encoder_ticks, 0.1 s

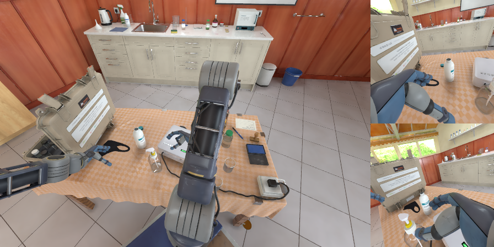R joints 55 43 -5 136 93 72 -105, 523 -286 221, 33 83 -44, 93 -38 -1, 55, tips 13 6 105, 20 73 105, 5 73 105, -8 34 55. L joints 46 54 61 126 29 -6 -39, 643 -15 223, -19 -57 -80, -97 23 6, 81, tips 13 10 103, 18 -89 104, 3 -89 105, -11 -90 102. Torso joints 597. Camera 125 -51 830, 54 -44 -72, -63 -77 0
2674,2543,1989,3595,3106,2872,853,55,13,6,105,20,73,105,5,73,105,-8,34,55,2574,2659,2740,3481,2374,1978,1602,81,13,10,103,18,-89,104,3,-89,105,-11,-90,102,597

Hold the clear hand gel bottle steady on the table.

2672,2630,2019,3601,3171,2897,771,55,13,5,105,20,73,105,5,73,105,-8,34,55,2630,2832,2797,3537,2268,1873,1636,81,13,10,103,18,-89,104,3,-89,105,-11,-90,102,599
